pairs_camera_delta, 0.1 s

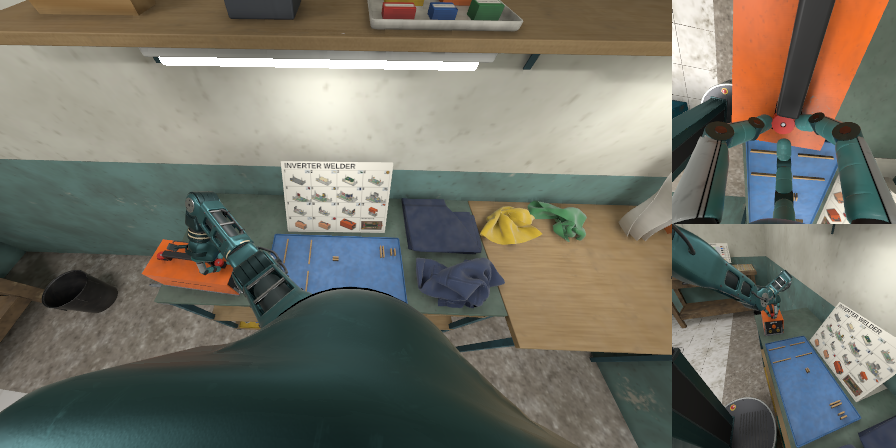R -379 126 747, 0 54 84, 43 -76 49, 29, tips 0 -24 153, 21 12 152, -17 10 152. Base. Camera 844, 0 -54 -84

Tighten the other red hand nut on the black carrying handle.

position x=+0 y=+4 z=-3 rotation rx=+0.0 ry=+13.2 rz=+20.7 grip=-14 thumb thumb_x=+0 thumb_y=+5 thumb_z=-3 index index_x=-9 index_y=-5 index_z=-4 middle middle_x=+10 middle_y=-6 middle_z=-4 | base forward=+0 left=+0 turn_left=+0.0
